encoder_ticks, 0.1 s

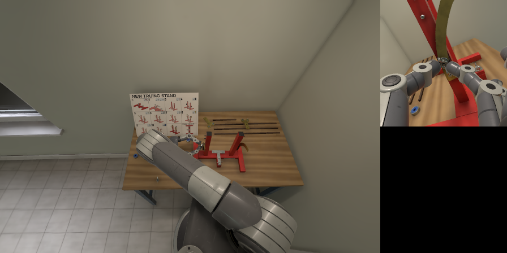R joints -65 91 -12 66 -87 133 -136, 431 222 147, 21 -98 6, -87 -21 -45, 8, tips 0 -17 176, 30 94 176, 0 14 178, -30 95 176. Torso joints 975. Base. Camera 9 172 982, 54 12 -83, 22 -98 0
1307,3079,1915,2799,1057,3560,505,8,0,-17,176,30,94,176,0,14,178,-30,95,176,975,0,0,2048

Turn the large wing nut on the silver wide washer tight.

1316,3072,1929,2809,1043,3559,742,8,0,-17,176,30,94,176,0,15,179,-30,94,177,973,0,0,2048
